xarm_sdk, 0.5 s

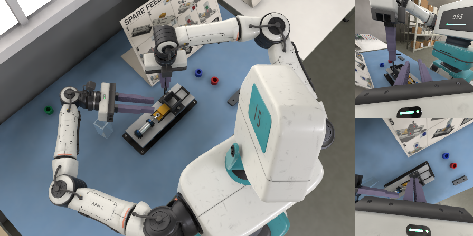R 471 -20 160, 0 0 -100, -41 -91 0, 4. L 424 67 166, -52 -84 -17, -84 47 25, 30. Base. Camera 0 277 1197, 30 -24 -92, -53 -85 4
right.set_servo_cartesian([471.1, -19.5, 159.7, 180.0, 0.1, -24.0])
right.set_gripper_position(29)
left.set_servo_cartesian([423.8, 66.6, 165.6, 124.8, -72.2, -65.3])
left.set_gripper_position(196)
base.move(0.0, 0.0, 0.0)

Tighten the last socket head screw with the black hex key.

right.set_servo_cartesian([443.3, -25.8, 187.7, 180.1, 0.0, -4.0])
right.set_gripper_position(2)
left.set_servo_cartesian([423.9, 66.8, 165.7, 124.8, -72.2, -65.3])
base.move(-0.1, 0.0, 0.0)
